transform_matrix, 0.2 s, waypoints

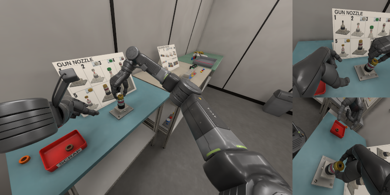R 590 -159 116, 0 0 -100, -21 98 0, 16, tips 15 25 124, 15 69 125, 6 44 74, -10 40 66, -21 39 59. L 497 -11 157, 30 -60 -74, -89 -45 0, 35, tips 15 -12 124, 15 -81 126, 7 -43 74, -10 -40 66, -22 -40 59. Base. Camera 153 -45 437, 68 -44 -59, -49 -87 8
right matrix: -0.978 -0.211 0.000 0.590 -0.211 0.978 0.004 -0.159 0.000 0.004 -1.000 0.116; gripper: 0.016; thumb: 0.015 0.025 0.124; index: 0.015 0.069 0.125; middle: 0.006 0.044 0.074; ring: -0.010 0.040 0.066; little: -0.021 0.039 0.059
left matrix: 0.335 -0.893 0.302 0.497 -0.664 -0.451 -0.597 -0.011 0.669 -0.001 -0.743 0.157; gripper: 0.035; thumb: 0.015 -0.012 0.124; index: 0.015 -0.081 0.126; middle: 0.007 -0.043 0.074; ring: -0.010 -0.040 0.066; little: -0.022 -0.040 0.059
base: 0.000 0.000 0.000

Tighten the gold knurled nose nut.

right matrix: -0.995 -0.099 0.006 0.590 -0.099 0.995 0.000 -0.160 -0.006 -0.001 -1.000 0.116; gripper: 0.000; thumb: 0.016 0.036 0.121; index: 0.017 0.055 0.122; middle: 0.006 0.044 0.072; ring: -0.010 0.040 0.063; little: -0.020 0.039 0.056
left gripper: 0.036; thumb: 0.015 -0.011 0.124; middle: 0.007 -0.044 0.074; ring: -0.010 -0.040 0.065
